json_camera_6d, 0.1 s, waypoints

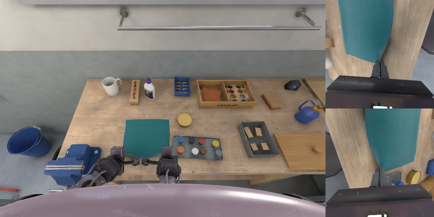R 18 224 713, 1 6 100, 0 -100 6, 2. L -190 224 713, 1 7 100, 0 100 -7, 2. Base. Head 0 56. Camera 739, 0 -56 -83
{"right": {"position": [0.018, 0.224, 0.713], "rotation": [-1.000, -0.003, 0.005, 0.003, -0.998, 0.064], "gripper": 0.002}, "left": {"position": [-0.190, 0.224, 0.713], "rotation": [1.000, 0.001, -0.006, -0.001, 0.998, -0.067], "gripper": 0.002}, "base": [0.000, 0.000, 0.000], "head": [-0.001, 0.978]}

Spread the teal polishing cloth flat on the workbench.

{"right": {"position": [0.019, 0.224, 0.714], "rotation": [-1.000, -0.003, 0.005, 0.003, -0.998, 0.065], "gripper": 0.000}, "left": {"position": [-0.189, 0.224, 0.713], "rotation": [1.000, 0.000, -0.005, 0.000, 0.998, -0.068], "gripper": 0.000}, "base": [0.000, 0.001, 0.000], "head": [-0.005, 0.977]}
